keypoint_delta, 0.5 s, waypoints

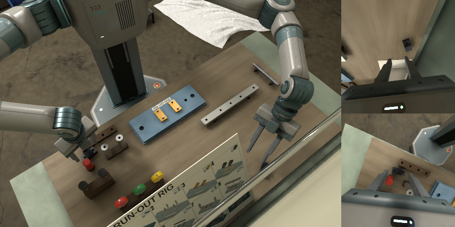R -336 896 374, -13 99 10, 63 0 78, 74. L 260 881 345, -30 87 -39, 74 -5 -67, 46. Base. Camera 977, -3 87 50, 100 4 0

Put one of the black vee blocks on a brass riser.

R500500500 L532513478518498494500491470 B500500500
